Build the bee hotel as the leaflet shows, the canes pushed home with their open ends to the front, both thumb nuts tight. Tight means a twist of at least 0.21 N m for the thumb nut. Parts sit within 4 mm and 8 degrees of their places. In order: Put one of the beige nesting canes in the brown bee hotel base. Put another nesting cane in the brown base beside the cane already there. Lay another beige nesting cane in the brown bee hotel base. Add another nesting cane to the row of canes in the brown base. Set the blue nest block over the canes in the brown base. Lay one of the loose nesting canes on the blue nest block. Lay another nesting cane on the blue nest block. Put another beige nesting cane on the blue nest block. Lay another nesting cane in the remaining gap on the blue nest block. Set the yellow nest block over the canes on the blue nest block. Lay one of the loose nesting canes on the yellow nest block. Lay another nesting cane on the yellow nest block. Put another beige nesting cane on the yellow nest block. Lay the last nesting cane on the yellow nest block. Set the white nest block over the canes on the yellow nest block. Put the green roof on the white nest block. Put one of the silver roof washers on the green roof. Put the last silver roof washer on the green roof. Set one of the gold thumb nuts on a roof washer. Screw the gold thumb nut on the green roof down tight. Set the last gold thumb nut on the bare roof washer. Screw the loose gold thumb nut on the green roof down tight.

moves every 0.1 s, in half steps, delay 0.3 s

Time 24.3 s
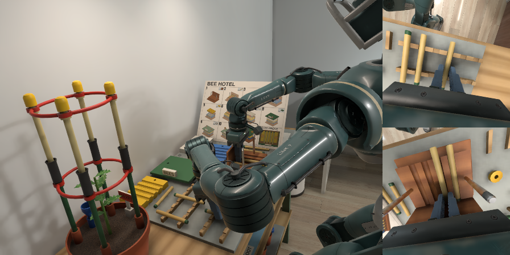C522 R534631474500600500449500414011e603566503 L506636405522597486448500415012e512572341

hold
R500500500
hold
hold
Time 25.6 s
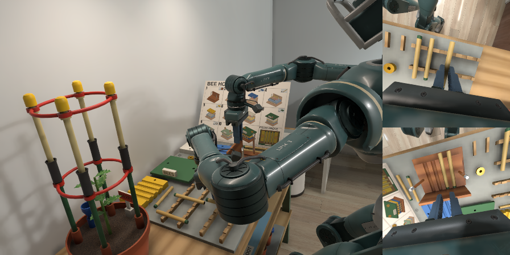C522 R534611475500600500449500414018e604555504 L508628408522597486448500415011e511569342

Le508544503
R500498502500500500508 L500500502e508548507
R507486509500506500500 L507494517e495524516
R513466519500512500500 L517484533
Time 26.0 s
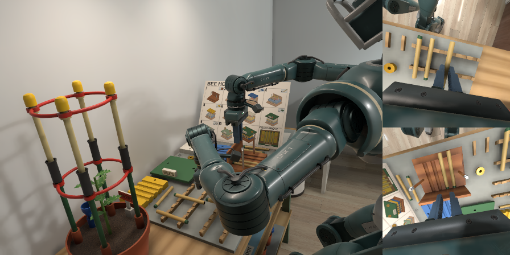C522 R534611475500600500449500414018e604555503 L508628408522597486448500415011e512575342

R518456525500516500500 L525478544
R520454528500520500500 L528476548
R531454543500528500500 L533472561
R543452562500540500500 L540464573e475544588
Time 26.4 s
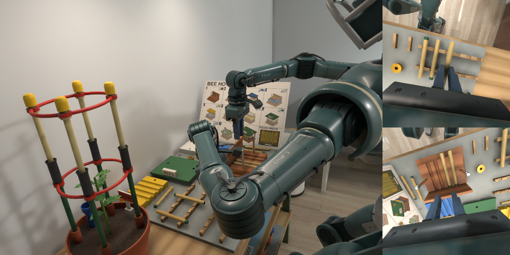C522 R536606477500600500444500417026e605553505 L510626413522597486448499415011e510580346

R553452572498546500500 L546460582e467508596
R554450574498548500500 L548458586e464484598
R554448576500550500500 L547458588e470478602
R554448576500550500500 L549456588e478476605
